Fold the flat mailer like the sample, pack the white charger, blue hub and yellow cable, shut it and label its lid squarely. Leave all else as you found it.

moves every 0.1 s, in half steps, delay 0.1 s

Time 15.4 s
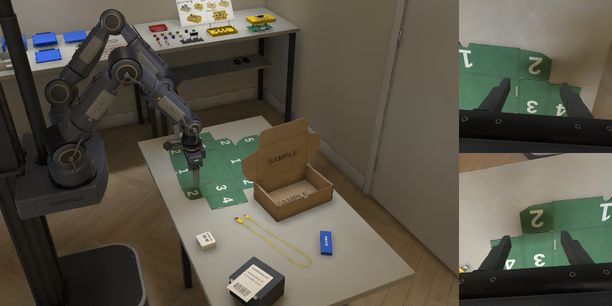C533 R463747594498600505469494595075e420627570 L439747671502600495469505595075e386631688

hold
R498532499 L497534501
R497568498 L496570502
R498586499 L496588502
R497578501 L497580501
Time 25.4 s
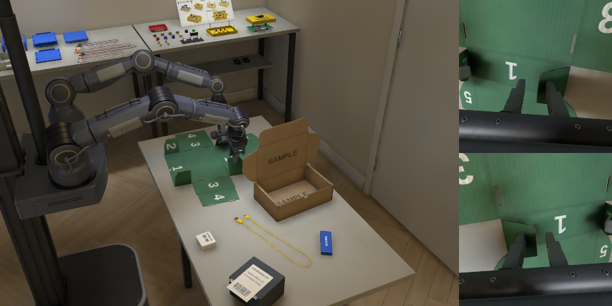C533 R500757636490594532473467590030e443668585 L489757670508595469472532590030e410674688

R491520511512500503500 L497520486487500494500
R494516506 L497516491
L499506497
R499478497495500497500 L497478501506500502500
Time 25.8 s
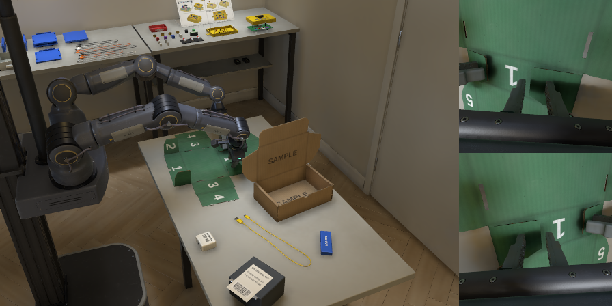C533 R499763639487591540473458587030e445673583 L490763667512591460473542587030e410679691

R500452493489500495500 L496452507512500503500
R502430482483500493500 L491430518518500505500
R507422468476500493500 L487424530524500507500
R513436451472500491500 L482436548526500508500
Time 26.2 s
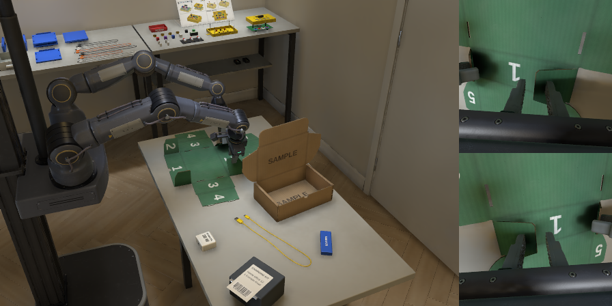C533 R499752637491594531472467590030e441662585 L489753669510595469472532590030e409668688

R516454436474500492500 L475452558525500510500
R503472435482500495500 L464472553517500507500
R485486439492500497540e485460483 L452488540509500504540e473464530
R470512427495500497540e487458472 L433512546506500502540
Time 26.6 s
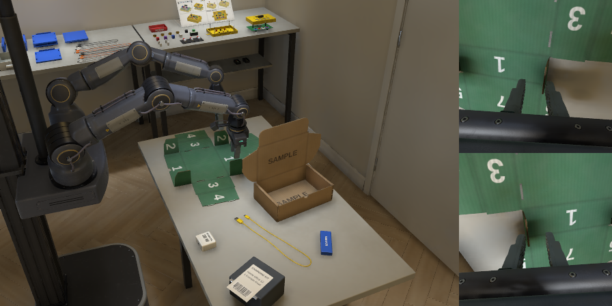C533 R501744624495599516471483594030e438653583 L484744680505599484471517594030e405659690

R464534411492500497540 L417534552508500503540
R460546401489500498540 L410546555508500503540
R461550397489500498537 L409548557508500503537
R460548401492500497500 L410548558508500503500
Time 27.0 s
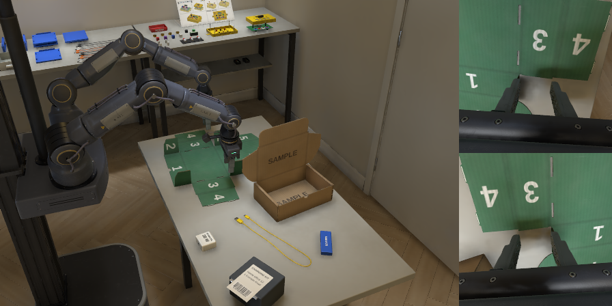C533 R493751605497599510471489595060e436646575 L467751692503599489471511595059e396651699

R463548408492500497500 L416548554508500503500
R474550434 L439550536506500502500
R484554463 L467552521
R493544486 L488544507502500501500
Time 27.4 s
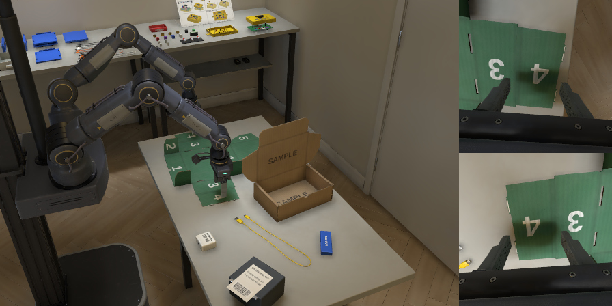C533 R487762589498600506471494595075e437647570 L452762702502600494471506595075e393651704

R497530498 L496530502
R497512501498500499500 L498514499
hold
R498502499 L498502499
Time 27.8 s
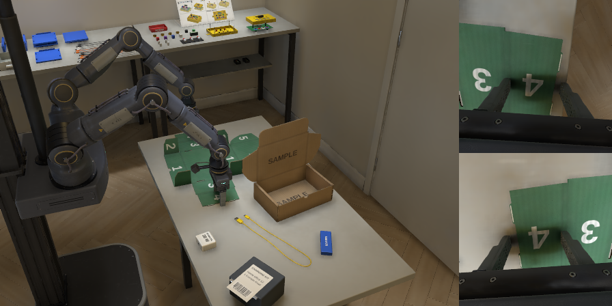C533 R486767588499600505470495595075e438649570 L451767702502600495470505595074e394654704

hold
R497502501
R493500510 L501502488
R487500520 L503500481
R488500521 L503500478
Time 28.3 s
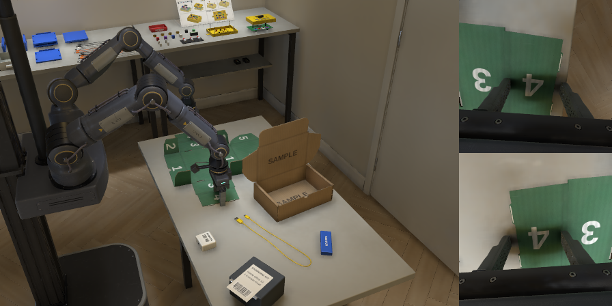C533 R486767589499600505470495595076e438649572 L452767702501600496470505595075e395653703

L503500485
R497496505 L501496491
R497492505 L501492491
R496484507 L501484491
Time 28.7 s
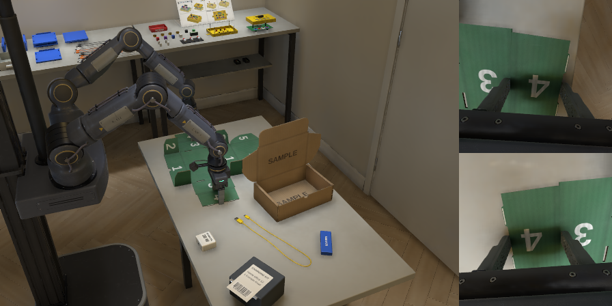C533 R485767591499600504471495595076e437648573 L452767700501600496470505595076e395653702

R494478508 L501478488
R495472511 L502472487
R494466516 L504466483
R493462522 L506462477
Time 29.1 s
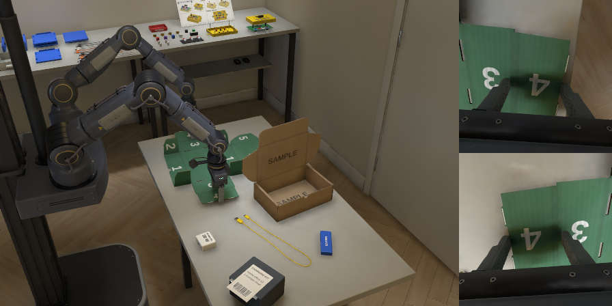C533 R485763591499600504471496596077e435645573 L452763700501600496470504595076e394650701

R490464525 L507462471
R490468529 L508466467
R490474529 L510474468
R490482525504500501500 L506484473
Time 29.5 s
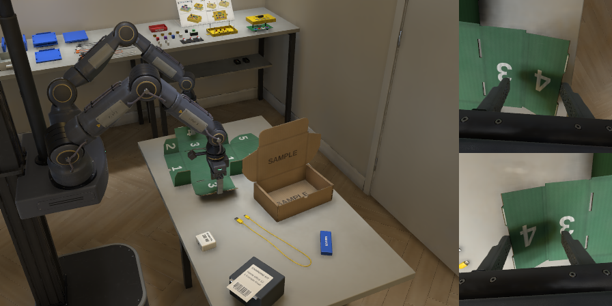C533 R484756595499600504471496596077e432641574 L453756696501600496470504595076e393645699

hold
R499510502 L499510497
R502522487 L495522511
R505534479 L492534519
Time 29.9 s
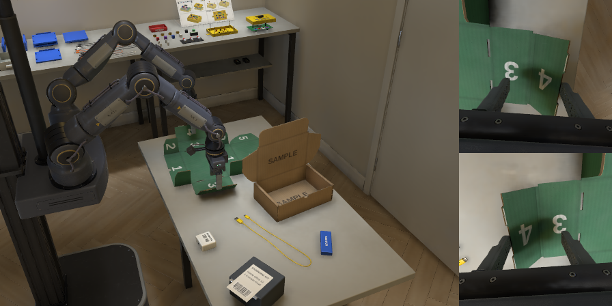C533 R484755595499600504471496596077e433641574 L453755696501600496470504595076e393646699

R507538476 L491538520
R506532477 L491532520
R506524477 L491524520
R503522485 L493522514
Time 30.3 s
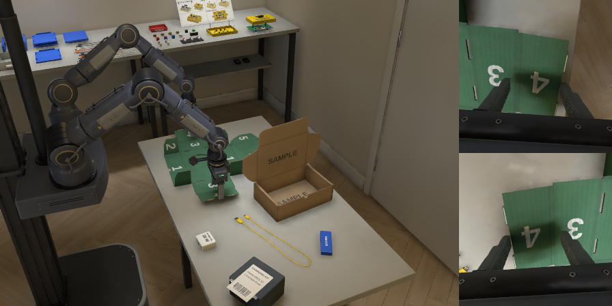C533 R485763590498600505471494595075e436646570 L452763701501600495471505595075e393651703

R500524493 L496522507
R499514497 L497514501
L498504499
R498498499
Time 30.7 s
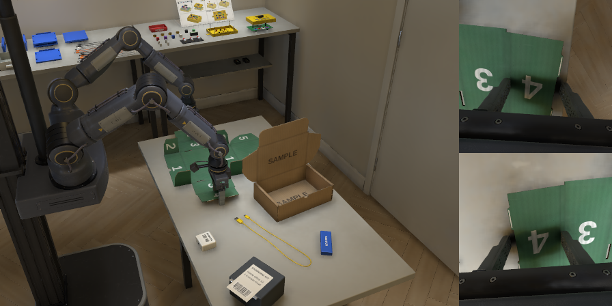C533 R486767588498600506471494595075e438648570 L451767702502600494470506595075e394653704

hold
R497500501
R494500508 L501498491
R493498514 L504496483
R493488514 L504488483
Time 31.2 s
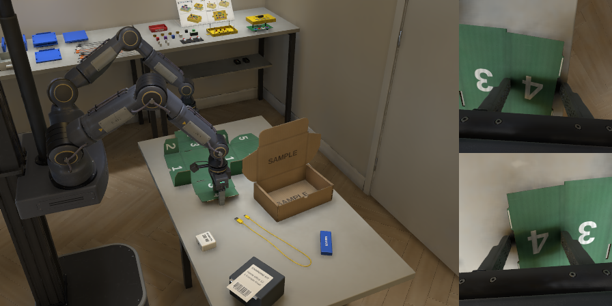C533 R485767590498600506471494595075e437648571 L452767701502600495470506595075e395653703

R495474511 L502476487
R494464513504500501500 L503466485494502498500
R492458519509500504500 L505460479491502496500
R489458527516500506500 L506458473486500496500
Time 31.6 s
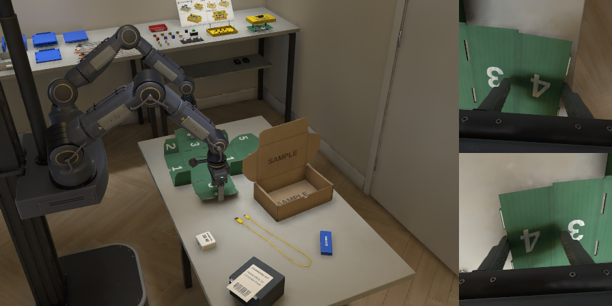C533 R484761592498600508471492595076e435644570 L453761698502600492471508595075e392649703

R488460533518500505500 L508462467482500495500
R486482539518500505500 L511482462480500494500
R484506542520500506500 L512504457480500494500
R485518543520500506500 L513516456480500494500
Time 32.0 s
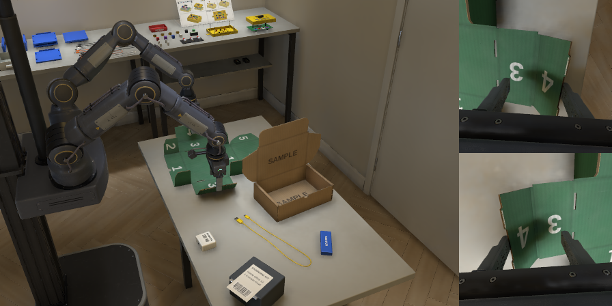C533 R482755599495598519471480594076e435643566 L454755692506598481472520594075e390649706

R486512539519500508500 L512510460483500493500
R489490531514500504500 L507492468486500496500
R489472524509500501500 L505472475491500496500e492500509
R488460525506500502500 L506460473e493490500
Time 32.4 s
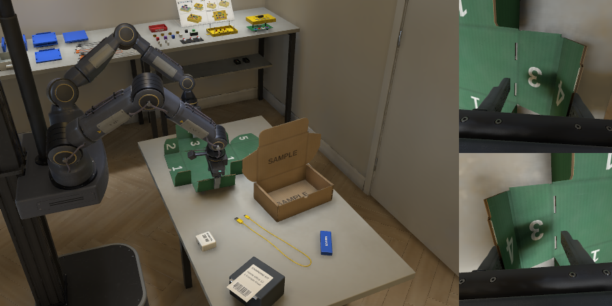C533 R481756606491595530472469591076e435644563 L457756685509595470472531591076e389651708

R487458534506500502500 L509458465494500498500e498486492
R484464542 L512462457e503486485
R482468548 L513468451
R482474553 L515474445
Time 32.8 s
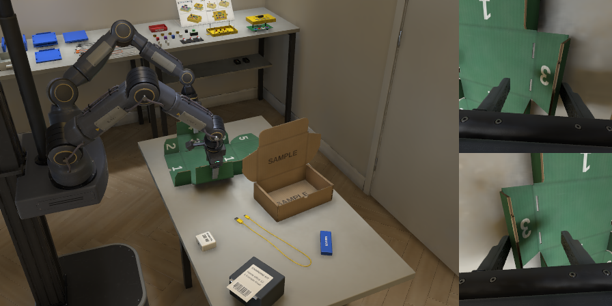C533 R478747612491594532473467590076e432639566 L459747678510594468472533590075e389647705

R482482553503500502500 L515482445
R482490553 L515490445497500498500
R484496545506500502500 L512498453494500498500
R485502536 L510502463
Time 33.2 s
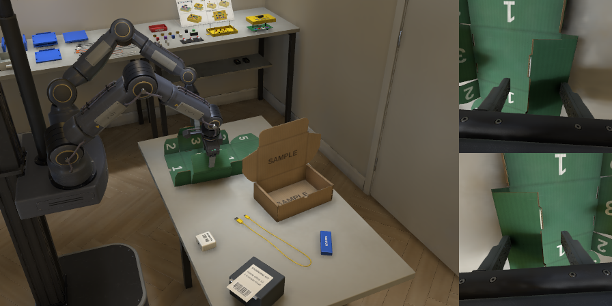C533 R475743623490594532473466590075e430638571 L462743668510594468473534590075e392645700

R491504520 L506506477
R499504494498500499500 L496506502503500499500
R508506470494500498500 L487506530506500502500
R515512450488500497500 L482512553512500503500
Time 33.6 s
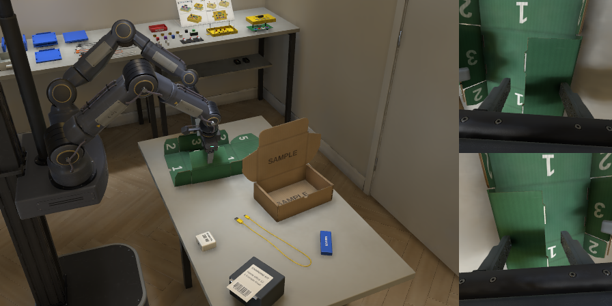C533 R475743625491594533473466590075e430637571 L462743665510594468473534590074e392645699

R518520437484500494500 L478522562516500506500
R519532436482500495500 L478532562517500507500
R517538435478500493500 L478536562522500507500
R517516439478498493500 L479514560520500506500
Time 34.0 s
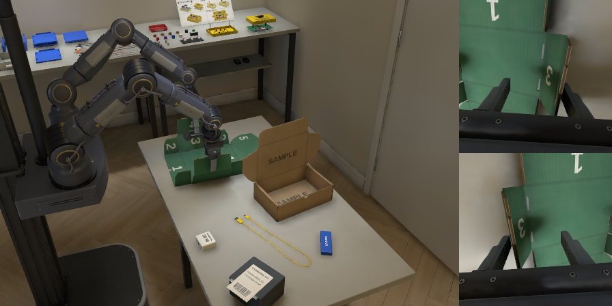C533 R479748612493598520472478594075e431638572 L458748678506598479472521593075e392645699

R517490439483500493500 L479490560518500505500
R513468448484500494500 L483466551517500504500
R510454461486500496500 L487452534514500504500
R505444482 L492444516508500503500
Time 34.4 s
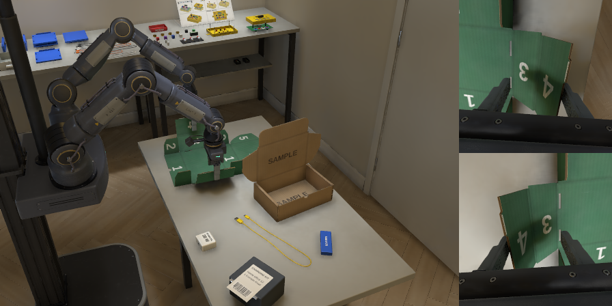C533 R482746602497600509471491595075e429636572 L455746689503600491471509595075e390641698

R498444496 L498442506503502499500
R478460512 L509442497501512498500
R456480523500500500460 L520450492503524499519
R440496532500500500460 L532466488503540499500
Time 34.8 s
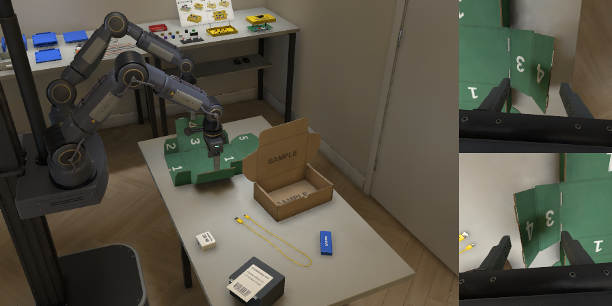C533 R479736601498600506471494596075e422629572 L456733691502600495477506597075e386636696

R428498539498500499460 L542478485501550498500
R426502539498500496500 L541490486503554499500
R425506536499502490460 L538496487504554498500
R427510533498502484460 L536504486502554497500
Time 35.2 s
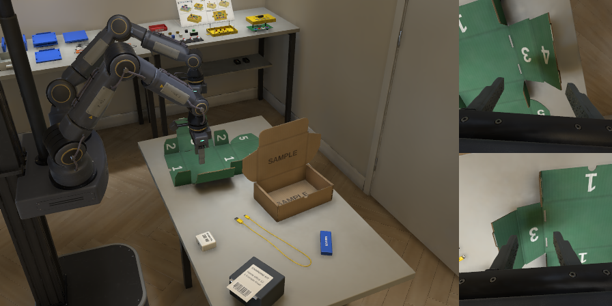C533 R465736609501600505471495596038e414623576 L465729688501600496514504599094e392641694

R427510533496502481465 L534510489501554498500e531540501
R426512535494502477500 L533514491503556499500e532542500
R430512532495502475500 L530516491504554498500e529540496
R429512530495502475500 L531520487502554497500e530540491
